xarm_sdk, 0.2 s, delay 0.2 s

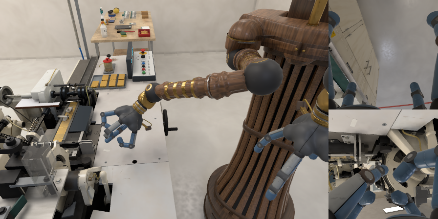R 725 -500 122, 69 -35 -64, 72 35 59, 14, tips 0 1 178, 34 0 132, 0 34 132, -34 0 132. L 584 148 286, 1 -2 -100, -97 24 -2, 195, tips 0 110 179, 110 0 179, 0 -110 179, -110 0 179. Camera 1097 120 764, -63 -52 -58, -64 77 0
right.set_servo_cartesian([724.6, -499.6, 121.5, 136.9, 29.6, 91.1])
right.set_gripper_position(59)
right.move_thumb(0.0, 0.8, 178.1)
right.move_index(34.5, 0.2, 132.0)
right.move_middle(0.1, 34.0, 132.2)
right.move_ring(-34.5, 0.1, 132.0)
left.set_servo_cartesian([584.4, 147.7, 286.1, -179.0, -1.2, -104.0])
left.set_gripper_position(850)
left.move_thumb(0.0, 109.8, 178.8)
left.move_index(109.9, 0.0, 178.8)
left.move_middle(0.0, -109.9, 178.8)
left.move_ring(-109.8, 0.0, 178.8)

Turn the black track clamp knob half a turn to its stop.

right.set_servo_cartesian([681.8, -484.6, 171.6, 137.3, 29.5, 91.3])
right.set_gripper_position(61)
right.move_thumb(0.0, 0.1, 178.9)
right.move_index(34.5, 0.2, 131.9)
right.move_middle(0.0, 33.8, 132.3)
right.move_ring(-34.6, 0.1, 131.9)
left.set_servo_cartesian([584.9, 149.6, 286.1, -178.9, -1.2, -104.0])
